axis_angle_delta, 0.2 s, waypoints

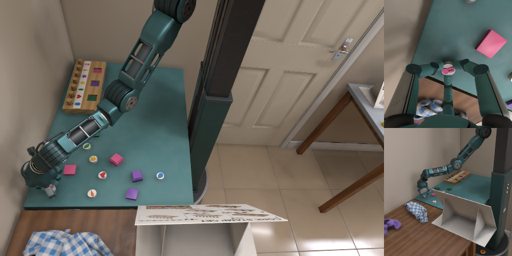R 471 376 25, 0 0 -100, -100 -3 0, 22, tips 0 -19 151, 17 10 151, -17 10 151. Base. Camera 129 788 919, -16 -62 -77, -99 5 16

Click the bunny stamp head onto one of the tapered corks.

position: -4.2 -0.3 0.6; rotation: 0.00 0.00 -1.00 17.0; gripper: 0.7; thumb: 0.0 2.4 -1.4; index: -3.0 -1.8 -2.2; middle: 3.0 -1.8 -2.2
base: 0.0 0.0 0.0
